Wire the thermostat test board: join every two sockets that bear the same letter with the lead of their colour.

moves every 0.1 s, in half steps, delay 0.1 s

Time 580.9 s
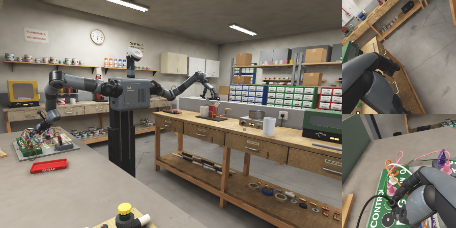C510 R251605594445569453451518585001t515534623i524558625m506545563r486543556e328504551 L586539694500600501432499573096t517513622i529394623m506393625r482393621e500539733

hold
hold
R500500498
R500502496
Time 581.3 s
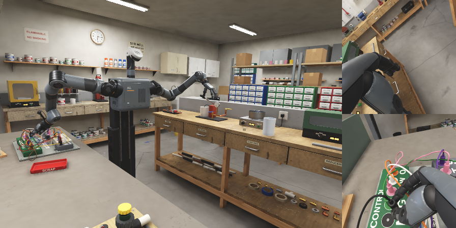C510 R251605594445570453451518585001t515534623i524558625m506545563r486543556e328504551 L586539694500600501432499573096t517513622i529394623m506393625r482393621e500539733

R497504492498500500500
R497504490
R495504490498500500500
R495504490
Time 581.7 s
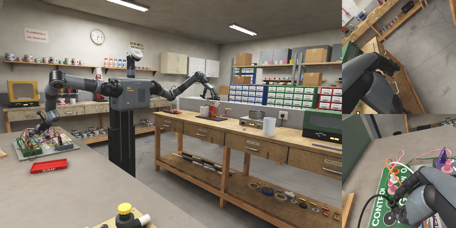C510 R250606593445569453451519585001t515534623i524558625m506545563r486543556e328504551 L586539694500600501432499573096t517513622i529394623m506393625r482393621e500539733

R497504492498500500500e496498504
R497504492e496494506
R495502492498500500500
R497504490498500500500
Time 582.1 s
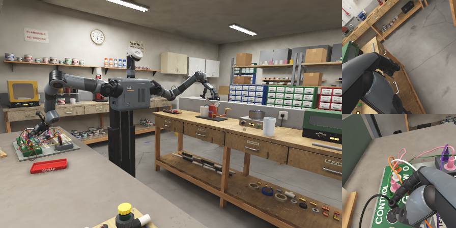C510 R250607591445568452451520585001t515534623i524558625m506545563r486543556e328504552 L586539694500600501432499573096t517513622i529394623m506393625r482393621e500539733

R497504490498500500500
R497506490498500500500
R497504492498500500500
R497504492498500500500
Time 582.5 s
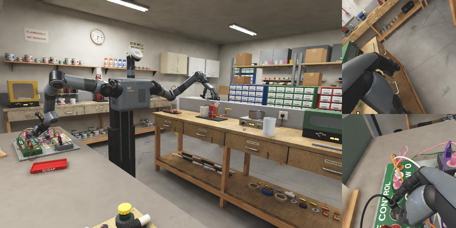C510 R249608589445567451451521584001t515534623i524558625m506545563r486543556e328505552 L586539694500600501432499573096t517513622i529394623m506393625r482393621e500539733

R497504492498500500500
R498506496
R500508498
R500508500
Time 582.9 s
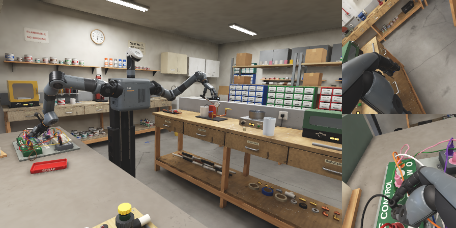C510 R248609588445567450451522584001t515534623i524558625m506545563r486543556e328505552 L586539694500600501432499573096t517513622i529394623m506393625r482393621e500539733

R500508500
R500506500
R500506500
R500506500
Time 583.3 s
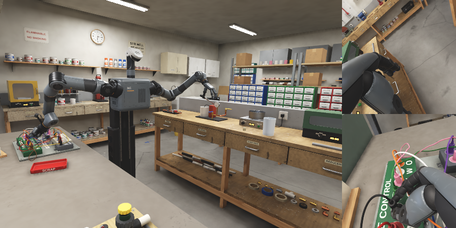C510 R248610588445567450451522584001t515534623i524558625m506545563r486543556e327507552 L586539694500600501432499573096t517513622i529394623m506393625r482393621e500539733

R500506500
R500506498
R500508498i499491497
R500500500t502510497i499489496
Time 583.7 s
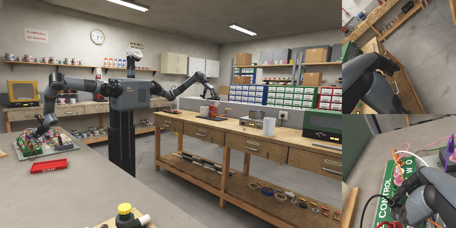C510 R248611588445567450451522584001t516533623i524558625m506545563r486543556e327507552 L587539695500600501432499573096t517513622i529394623m506393625r482393621e500539733

Rt502512497i499488496
hold
hold
Ri499488495
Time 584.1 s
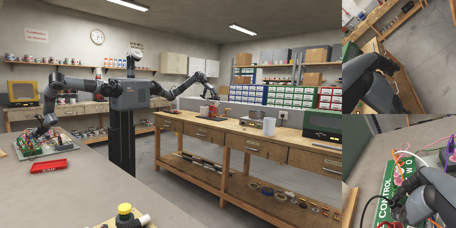C510 R248611588445567450451522584001t515534623i524557625m506545563r486543556e327507552 L586539694500600501432499573096t517513622i529394623m506393625r482393621e500539733

hold
Rt503510497i499489496
R500502498t503508498i499491497
R500504498
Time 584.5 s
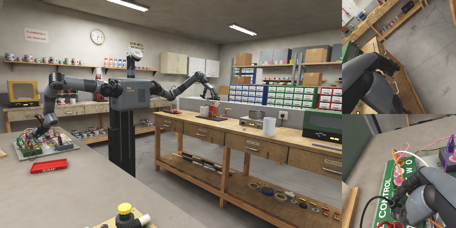C510 R248611588445567450451522584001t515534623i524557625m506545563r486543556e327507552 L586539694500600501432499573096t517513622i529394623m506393625r482393621e500539733

R500506498t503509498
R500508498t503511497i499489496
R498510498t503513496i499487495
R498510498t503515495i499485494
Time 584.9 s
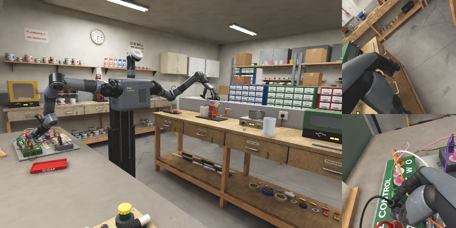C510 R248611588445567450451522584001t515533623i524557625m506545563r486543556e327508552 L587539695500600501432499573096t517513622i529394623m506393625r482393621e500539733

R498510498t504517495i499483493
R500510498t504518494i499482492
R500510498t504519494
R498512496
